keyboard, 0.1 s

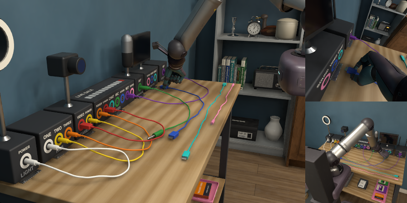R 61 382 1355, -35 92 17, 45 1 90, 5, tips 16 32 125, 15 61 125, 7 44 65, -9 41 57, -21 41 52. Base. Camera 1196, 0 32 95, 100 0 0

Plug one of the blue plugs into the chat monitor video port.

> r3 x5 thumb 0 -1 1 middle 0 1 -1
